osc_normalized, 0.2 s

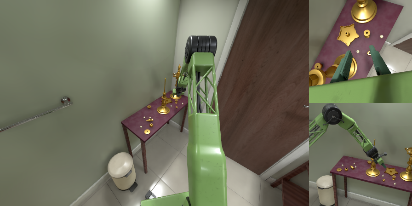R 1006 -209 868, 59 -9 -80, -18 -98 -2, 48. Base. Head -9 35. Camera 27 182 1504, 81 -12 -58, -15 -99 0

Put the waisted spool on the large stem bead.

[0.125, -0.138, -0.170, 0.009, -0.037, 0.104, 0.07, 0.000, 0.000, 0.000, 0.000, 0.000]
